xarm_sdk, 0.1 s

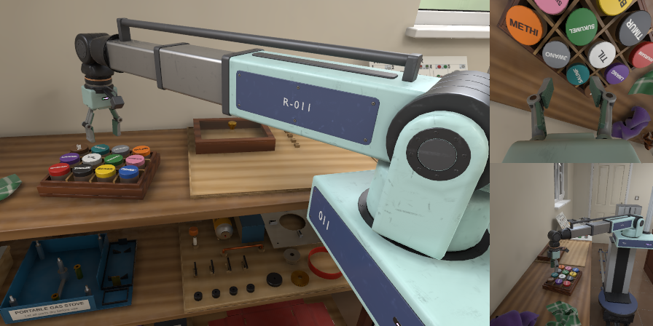R 539 -608 102, 7 -1 -100, 82 56 6, 62. Base. Camera 378 285 487, -23 -84 -49, -97 24 4
arm.set_servo_cartesian([538.9, -608.0, 102.1, 176.7, 2.7, 124.3])
arm.set_gripper_position(547)
base.move(0.0, 0.0, 0.0)

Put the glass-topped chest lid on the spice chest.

arm.set_servo_cartesian([478.2, -624.3, 114.5, 177.2, 2.7, 133.4])
base.move(-0.2, 0.0, 0.0)
